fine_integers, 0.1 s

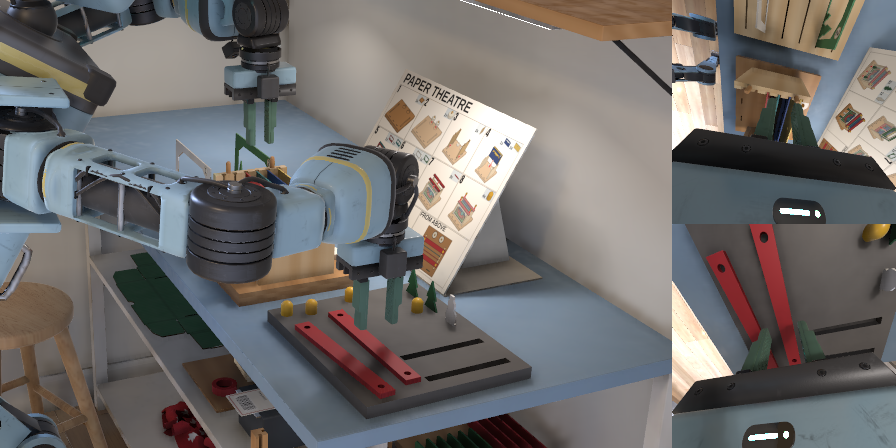R 523 -361 850, -1 0 -100, 100 10 -1, 38. L 504 94 980, 0 0 -100, 100 6 0, 22. Base. Camera -75 -1633 1535, 36 86 -36, 93 -37 3
52343,-36113,85034,-21020,-23201,117,3844,50405,9409,97951,-21491,-22906,-63,2213,0,0,0

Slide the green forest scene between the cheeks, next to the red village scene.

52334,-36129,85024,-21022,-23201,124,3844,51587,14236,97751,-21470,-22885,-81,2213,6,-19,-1
